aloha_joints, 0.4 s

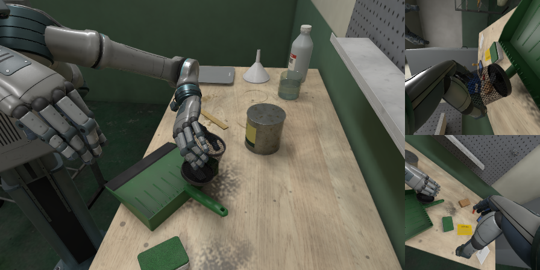R joints 156 1 55 74 -12 -67 35, 493 142 1243, 0 0 -100, 79 61 0, 93, tips 15 -10 122, 21 103 119, 4 105 123, -13 105 119, -28 101 98. L joints 134 -16 -65 125 -109 123 -44, 481 388 1056, 74 18 -65, -39 90 -19, 73, tips 16 -2 123, 21 -90 122, 4 -89 123, -12 -87 119, -28 -85 106. Torso joints 783. Camera 834 139 1461, -64 44 -63, 59 80 -4
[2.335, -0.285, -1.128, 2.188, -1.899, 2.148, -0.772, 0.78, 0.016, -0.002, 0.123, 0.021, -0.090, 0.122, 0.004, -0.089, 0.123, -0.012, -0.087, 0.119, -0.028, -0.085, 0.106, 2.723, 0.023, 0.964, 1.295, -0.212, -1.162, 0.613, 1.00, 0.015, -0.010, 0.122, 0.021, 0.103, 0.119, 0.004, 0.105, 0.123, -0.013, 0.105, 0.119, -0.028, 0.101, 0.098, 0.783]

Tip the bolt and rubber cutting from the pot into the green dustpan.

[2.617, -0.282, -1.052, 2.392, -2.228, 2.113, -0.657, 0.62, 0.016, -0.025, 0.121, 0.020, -0.071, 0.122, 0.004, -0.090, 0.123, -0.012, -0.084, 0.120, -0.028, -0.085, 0.106, 2.724, 0.024, 0.964, 1.298, -0.214, -1.159, 0.613, 1.00, 0.015, -0.010, 0.122, 0.021, 0.103, 0.119, 0.004, 0.105, 0.123, -0.013, 0.105, 0.119, -0.028, 0.101, 0.098, 0.784]
